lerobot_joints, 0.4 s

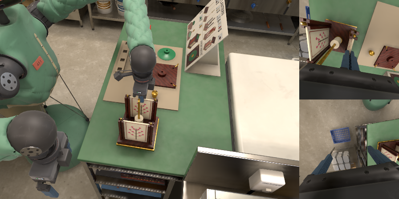R joints 23 119 -5 110 122 -99 15, 492 -627 277, 0 0 -100, 0 100 0, 110. L joints 121 0 -102 83 123 -84 73, 678 -282 172, 0 0 -100, 8 100 0, 3. Torso joints 474. Base. Camera 718 -836 896, -1 61 -80, 100 7 4
{"right_j1.pos": 23.5, "right_j2.pos": 118.8, "right_j3.pos": -5.1, "right_j4.pos": 109.9, "right_j5.pos": 121.9, "right_j6.pos": -98.7, "right_j7.pos": 15.1, "right_grip.pos": 100, "left_j1.pos": 121.4, "left_j2.pos": 0.0, "left_j3.pos": -101.5, "left_j4.pos": 83.0, "left_j5.pos": 122.6, "left_j6.pos": -83.6, "left_j7.pos": 73.2, "left_grip.pos": 3, "t1.pos": 474.0, "forward.pos": 0.0, "left.pos": 0.0, "turn_left.pos": 0.0}

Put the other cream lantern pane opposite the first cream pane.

{"right_j1.pos": 23.4, "right_j2.pos": 118.8, "right_j3.pos": -5.0, "right_j4.pos": 109.9, "right_j5.pos": 121.9, "right_j6.pos": -98.7, "right_j7.pos": 15.1, "right_grip.pos": 100, "left_j1.pos": 121.2, "left_j2.pos": 0.0, "left_j3.pos": -101.6, "left_j4.pos": 83.1, "left_j5.pos": 122.4, "left_j6.pos": -83.4, "left_j7.pos": 73.4, "left_grip.pos": 0, "t1.pos": 474.0, "forward.pos": 0.0, "left.pos": 0.0, "turn_left.pos": 0.0}
